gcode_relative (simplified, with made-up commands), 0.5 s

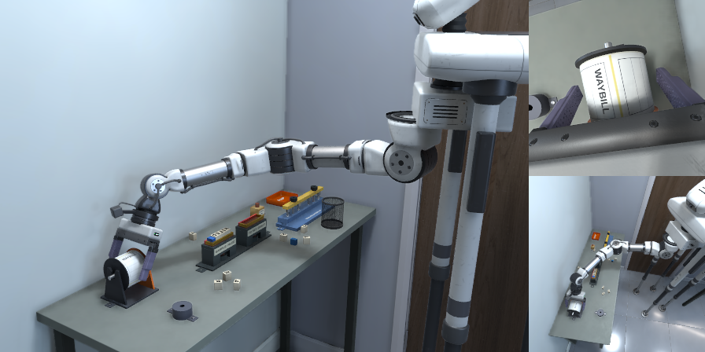R 923 165 72, 20 46 -87, 92 -39 1, 106. Base. Camera 354 1330 704, 18 -94 -29, -98 -19 1

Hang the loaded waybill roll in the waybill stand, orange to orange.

G91 G1 X-6.6 Y-13.3 Z88.5
